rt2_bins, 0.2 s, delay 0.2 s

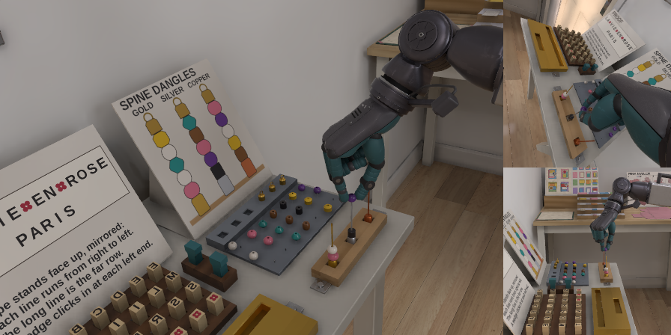R 615 252 904, -7 1 -100, 46 89 -2, 0, tips 15 39 121, 16 62 122, 7 33 72, -8 28 66, -17 31 58. Base. Camera 186 635 1300, 76 -39 -51, -51 -85 -11

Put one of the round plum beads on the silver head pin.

0 127 128 118 128 128 128 255 128 128 128 128 128 128 128 128 128 128 128 128 128 128 128 128 128 128
